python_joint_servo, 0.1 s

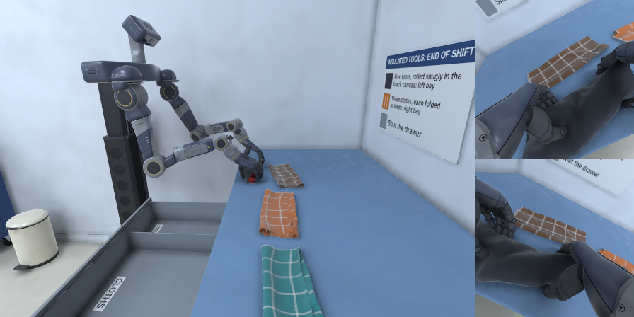R joints 2 16 -15 87 7 -61 18, 553 -83 837, 6 26 -96, 100 0 6, 56, tips 15 12 125, 21 82 125, 4 84 125, -13 81 122, -27 82 110. L joints 23 33 -53 82 20 -67 38, 556 57 845, -8 -26 -96, -100 0 8, 52, tips 15 -14 124, 21 -81 125, 4 -81 125, -12 -80 122, -27 -82 109. Torso joints 612. Base. Camera 631 -1213 1282, -12 95 -30, 99 11 -4
right.servo_j([0.040, 0.287, -0.264, 1.527, 0.131, -1.056, 0.307])
right.gripper.move(0.056)
right.move_thumb(0.015, 0.012, 0.125)
right.move_index(0.021, 0.082, 0.125)
right.move_middle(0.004, 0.084, 0.125)
right.move_ring(-0.013, 0.081, 0.122)
right.move_little(-0.027, 0.082, 0.110)
left.servo_j([0.398, 0.568, -0.931, 1.430, 0.342, -1.165, 0.656])
left.gripper.move(0.052)
left.move_thumb(0.015, -0.014, 0.124)
left.move_index(0.021, -0.081, 0.125)
left.move_middle(0.004, -0.081, 0.125)
left.move_ring(-0.012, -0.080, 0.122)
left.move_little(-0.027, -0.082, 0.109)
torso.move(0.612)
base.move(0.000, 0.000, 0.000)

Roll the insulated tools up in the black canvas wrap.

right.servo_j([0.040, 0.285, -0.264, 1.526, 0.130, -1.050, 0.307])
right.gripper.move(0.046)
right.move_thumb(0.015, 0.017, 0.124)
right.move_index(0.021, 0.078, 0.125)
right.move_middle(0.004, 0.080, 0.125)
right.move_ring(-0.013, 0.077, 0.122)
right.move_little(-0.027, 0.079, 0.109)
left.servo_j([0.377, 0.603, -0.916, 1.404, 0.385, -1.206, 0.657])
left.gripper.move(0.061)
left.move_thumb(0.015, -0.008, 0.124)
left.move_index(0.021, -0.083, 0.126)
left.move_middle(0.004, -0.084, 0.125)
left.move_ring(-0.012, -0.084, 0.122)
left.move_little(-0.027, -0.085, 0.109)
